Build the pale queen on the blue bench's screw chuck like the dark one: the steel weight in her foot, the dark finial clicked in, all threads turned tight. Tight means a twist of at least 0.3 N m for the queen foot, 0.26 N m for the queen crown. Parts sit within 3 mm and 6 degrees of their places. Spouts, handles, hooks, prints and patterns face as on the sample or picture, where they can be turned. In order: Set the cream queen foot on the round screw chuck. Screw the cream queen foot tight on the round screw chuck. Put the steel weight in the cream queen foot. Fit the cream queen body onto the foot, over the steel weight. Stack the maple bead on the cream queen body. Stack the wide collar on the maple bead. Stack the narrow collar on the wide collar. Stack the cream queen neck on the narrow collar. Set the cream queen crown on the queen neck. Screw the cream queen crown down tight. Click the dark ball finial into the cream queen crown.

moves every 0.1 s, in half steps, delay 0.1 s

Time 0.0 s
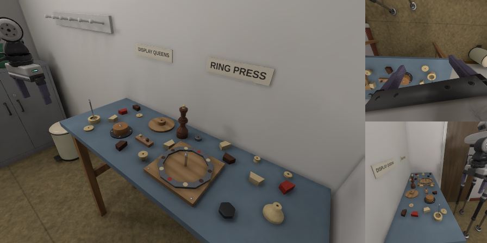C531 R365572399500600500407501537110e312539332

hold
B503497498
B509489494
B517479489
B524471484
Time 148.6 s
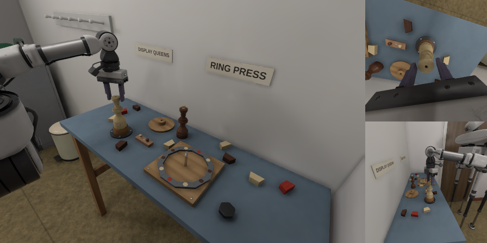C531 R428580425500600500400500498049e361536368

R500500500498392499500
R500500500498394499500
R500500500500394500500
R500500500501392498500
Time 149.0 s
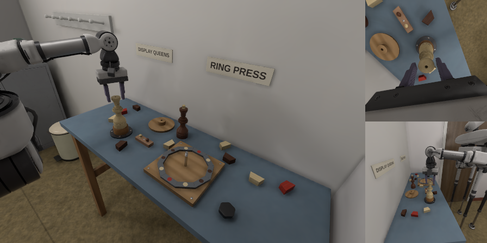C531 R428580425500600500430500429049e361531367

R501498498501392498500
R500500500500392500500
R500500500500392500500e506464489
R500500500501392498500
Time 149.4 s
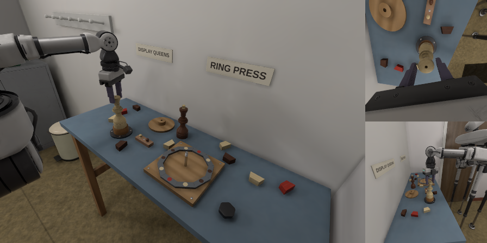C531 R429580425500600500501500400049e362525365

R498500499501392498500e500496497
R500500500500394500500
R502502501500394500500e503494500
R502498501500392500500e499504502
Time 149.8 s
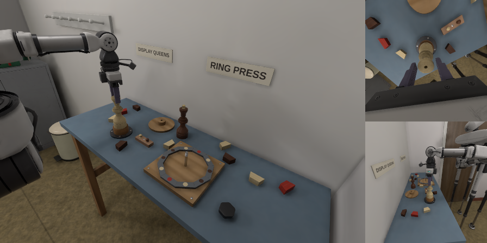C531 R428580425500600500570500429049e363523364

R498500499500414500500
R500500500500456500500
R500500500
hold
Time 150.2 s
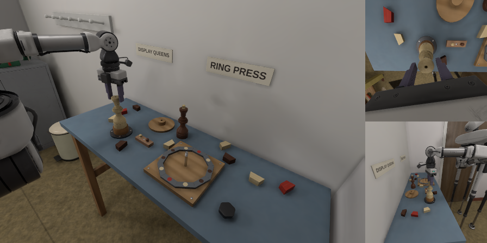C531 R428580425500600500592500461049e363523364

R500500500500500500460
R500500500500500500460
R500500500500500500460
R500500500500502500460
R500500500500502500490
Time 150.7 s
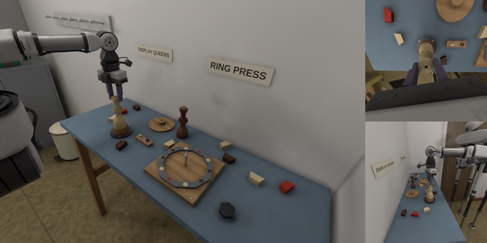C531 R428580425500600500592500461036e363523364

R500500500500500500490
R500500500500522500490
R500500500500562500500
R500500500500594500500
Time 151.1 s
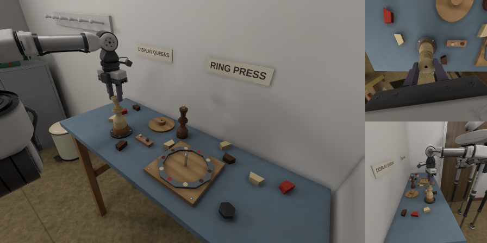C531 R428580425500600500587500450036e362525365

R500500500500604500500
R500500500500606500500
R500500500500606500500
R500500500499606502500
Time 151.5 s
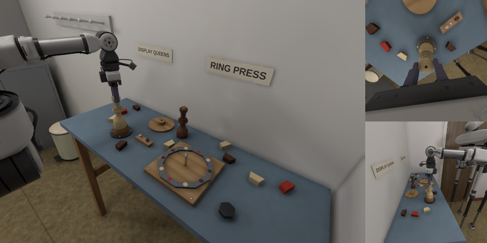C531 R428580425500600500530500405036e361531366

R500500500499606502500
R500500500500606500500
R500500500499606502500
R500500500499606502500e500510503
